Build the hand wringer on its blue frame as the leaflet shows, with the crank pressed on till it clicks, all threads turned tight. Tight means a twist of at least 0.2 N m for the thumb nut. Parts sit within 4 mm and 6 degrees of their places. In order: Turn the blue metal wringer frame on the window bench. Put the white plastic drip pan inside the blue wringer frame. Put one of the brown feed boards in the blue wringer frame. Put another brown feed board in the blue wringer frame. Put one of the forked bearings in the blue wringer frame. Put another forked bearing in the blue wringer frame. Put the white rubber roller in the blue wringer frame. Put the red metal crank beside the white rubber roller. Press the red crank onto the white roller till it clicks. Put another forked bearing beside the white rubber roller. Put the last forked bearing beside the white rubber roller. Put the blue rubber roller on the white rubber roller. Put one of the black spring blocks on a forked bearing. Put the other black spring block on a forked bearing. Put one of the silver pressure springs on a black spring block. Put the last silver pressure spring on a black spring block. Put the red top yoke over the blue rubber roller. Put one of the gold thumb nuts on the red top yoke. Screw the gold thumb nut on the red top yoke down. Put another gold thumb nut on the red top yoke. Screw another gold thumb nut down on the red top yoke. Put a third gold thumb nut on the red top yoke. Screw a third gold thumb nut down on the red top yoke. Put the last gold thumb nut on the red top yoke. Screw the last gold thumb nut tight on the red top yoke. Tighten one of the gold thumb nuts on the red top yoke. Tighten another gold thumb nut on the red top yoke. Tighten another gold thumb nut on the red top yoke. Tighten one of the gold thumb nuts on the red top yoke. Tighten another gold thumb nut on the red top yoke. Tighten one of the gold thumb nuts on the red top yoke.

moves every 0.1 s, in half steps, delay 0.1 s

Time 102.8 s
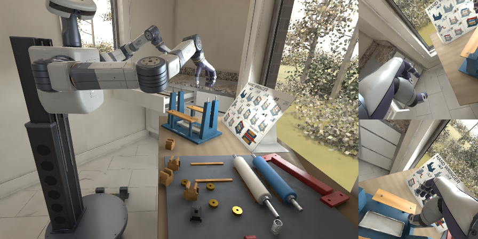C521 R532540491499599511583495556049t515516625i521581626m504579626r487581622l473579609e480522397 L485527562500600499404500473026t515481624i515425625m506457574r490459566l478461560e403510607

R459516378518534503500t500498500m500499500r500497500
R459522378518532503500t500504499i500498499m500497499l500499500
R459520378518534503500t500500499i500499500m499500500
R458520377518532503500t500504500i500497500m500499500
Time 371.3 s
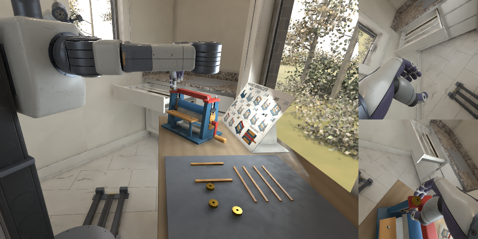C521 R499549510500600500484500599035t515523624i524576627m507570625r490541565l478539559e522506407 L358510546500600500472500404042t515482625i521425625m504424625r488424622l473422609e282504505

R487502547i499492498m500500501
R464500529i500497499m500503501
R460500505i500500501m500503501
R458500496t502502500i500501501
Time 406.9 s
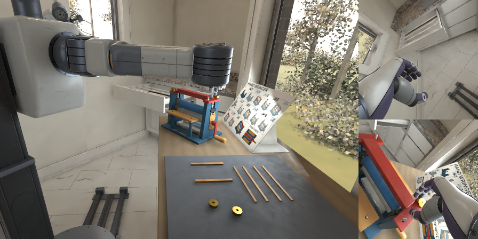C521 R547550475500600500535500594033t516525624i524569625m507576627r490540566l478539560e522508372 L358510546500600500472500404042t515482625i521425625m504424625r488424622l473422609e282503505

R545502507m499492498
R526502538m500497500
R495500548i499495499m500501500
R474500532i500499500
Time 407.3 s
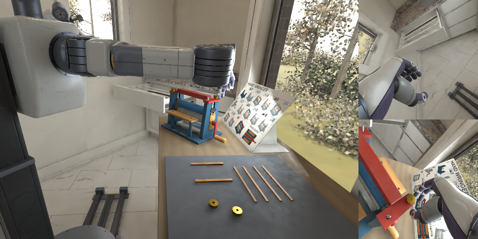C521 R554550477500600500535500594030t515524625i524570626m506568625r490540566l478539560e523509377 L359510546499600500472500404042t515482625i521425625m504424625r488424622l473422609e282503505

R464500519m500501500
R460500515i500501500
R456500490t507506500
R458500465t507508499
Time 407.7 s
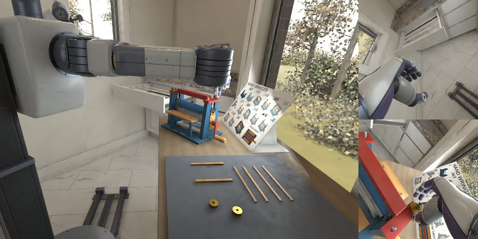C521 R548550480500600500535500594036t512518625i524570625m506570625r490540566l478539560e523509377 L359510545499600500472500404042t515482625i521425625m504424625r488424622l473422609e282503505

R491500458
R529500469t500501500
R554500474t498499500
R557502471t498498500
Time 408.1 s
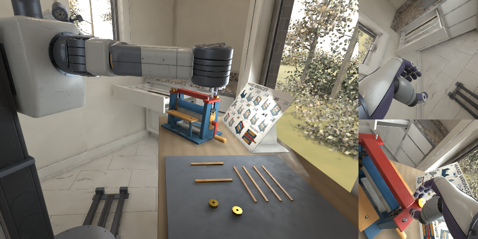C521 R547550475500600500535500594033t516525624i524570625m507576627r490540566l478539560e522509372 L358510546500600500472500404042t515482625i521425625m504424625r488424622l473422609e282503505

R539502475m499493498
Ri498493499
Ri498491499m500499500
Ri499491499m500501501
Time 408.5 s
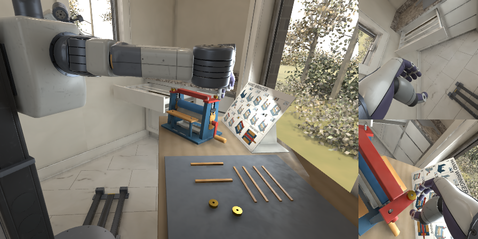C521 R553550471500600500535500594033t515524624i524575626m506569625r490540566l478539560e522509370 L359510546499600500472500404042t515482625i521425625m504424625r488424622l473422609e282503505

Ri499491499
Ri500491498
hold
Ri500492498
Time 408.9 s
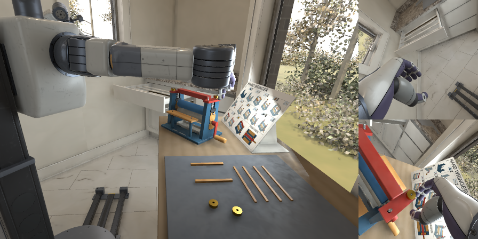C521 R554550472500600500536500593032t515524624i523571626m506570626r490540566l478539560e522509370 L359510546499600500472500404042t515482625i521425625m504424625r488424622l473422609e282503505

hold
hold
hold
hold
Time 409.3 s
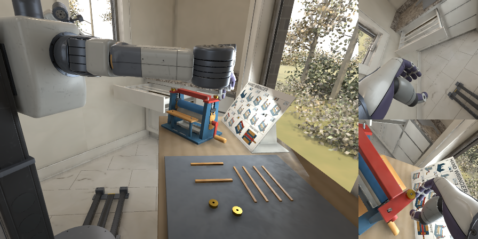C521 R554550471500600500536500593031t515524624i523569625m506570626r490540566l478539560e522509370 L359510546499600500472500404042t515482625i521425625m504424625r488424622l473422609e282503505

R501498530i501494499e507494531 Le499500498
R503500557
R489498556
R473500533i500501501
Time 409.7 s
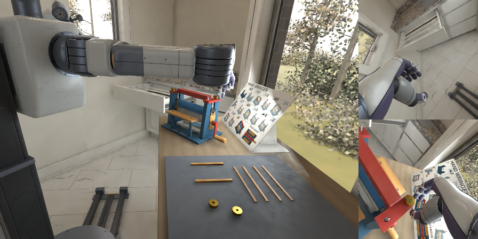C521 R554550479500600500535500594029t514523624i524564624m506570626r490540566l478539560e523508377 L358510546500600500472500404042t515482625i521425625m504424625r488424622l473422609e282503505

R464500519i500505501
R460498515t504504500i500505501
R457498491t506507500i500504500
R459498466t506508500
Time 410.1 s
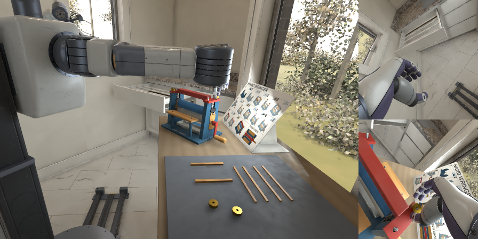C521 R547550480500600500535500594033t514522625i524569625m506570626r490540566l478539560e523508377 L359510546499600500472500404042t515482625i521425625m504424625r488424622l473422609e282503505

R491502458t502504500
R529500469t499500500
R554502474m500497499
R558502476
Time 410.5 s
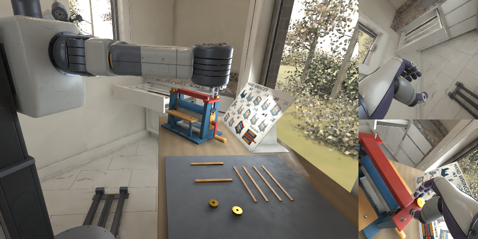C521 R548550475500600500535500594034t516525625i525572625m507575627r490540566l478539560e522508372 L358510546500600500472500404042t515482625i521425625m504424625r488424622l473422609e282503505

R545502507i499498500m500492498
R526502541t500499500i498493500m500497499
R495500548i499494500m500500499
R474500532i500499500m500502500
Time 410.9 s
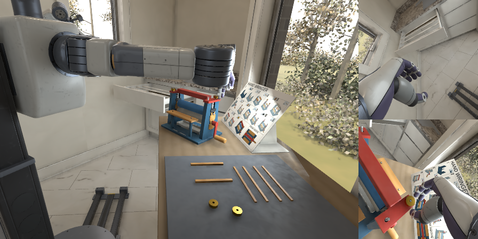C521 R554550478500600500535500594030t515523625i523569626m506568625r490540566l478539560e523509377 L359510546499600500472500404042t515482625i521425625m504424625r488424622l473422609e282503505

R464500519e502494506
R460498515t504503500e501494502
R456498490t506506500e496494480
R458500465t506508499
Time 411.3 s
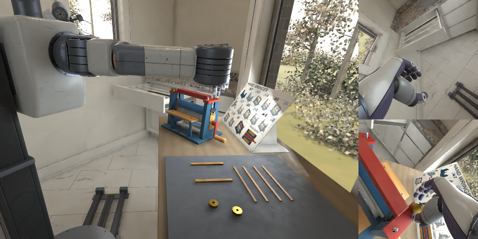C521 R547550480500600500535500594033t514521625i524569626m506570625r490540566l478539560e523508377 L358510546499600500472500404042t515482625i521425625m504424625r488424622l473422609e282503505

R491500458t502504499
R529500469t500501500
R554500474t499499500
R558502476m499493499
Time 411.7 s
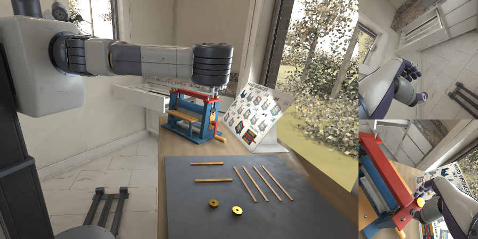C521 R548550475500600500535500594034t516525624i524572626m507576626r490540566l478539560e522508372 L358510546500600500472500404042t515482625i521425625m504424625r488424622l473422609e282503505

R545502507t499499500m499492499
R526502541i498493499m500497500
R495502548i499495499m500501500
R474502532i500499500
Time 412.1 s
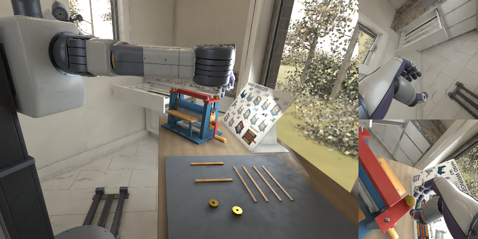C521 R554550478500600500535500594030t515523624i523569625m506569625r490540566l478539560e523509377 L359510546499600500472500404042t515482625i521425625m504424625r488424622l473422609e282503505

R463500518m500501500
R460498515t504503500i500501500
R456498490t507506500
R459500466t506508500
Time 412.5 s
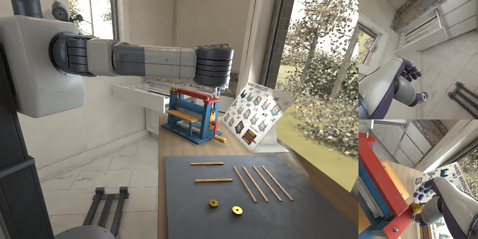C521 R547550480500600500535500594034t514521625i524570625m506570625r490540566l478539560e523509377 L359510546499600500472500404042t515482625i521425625m504424625r488424622l473422609e282503505

R491502458
R529500469t499500500
R554500474
R558502476m499494498
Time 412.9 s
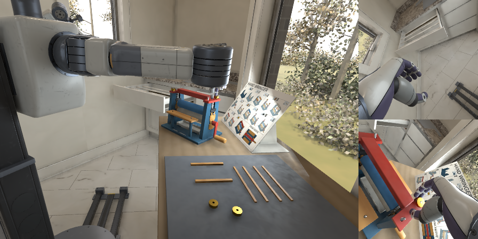C521 R548550475500600500535500594034t516525625i524572626m507575627r490540566l478539560e522509372 L358510546500600500472500404042t515482625i521425625m504424625r488424622l473422609e282503505

R543502506m499493498e507496521
R525502539i499493499e511496548
R495498548m500500501e508496545
R475500533i500499500e505498522
